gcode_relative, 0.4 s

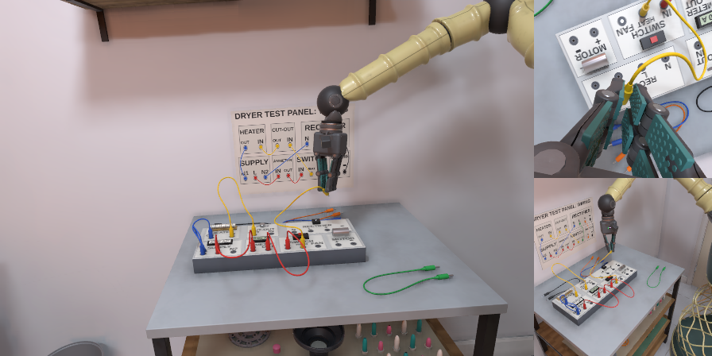R 699 -183 175, -3 17 -98, 99 12 -1, 10. Camera 176 597 499, 66 -68 -30, -73 -68 -6

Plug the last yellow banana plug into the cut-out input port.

G91 G1 X68.2 Y67.4 Z-4.3 A12.8 B2.0 C18.9 S0.0
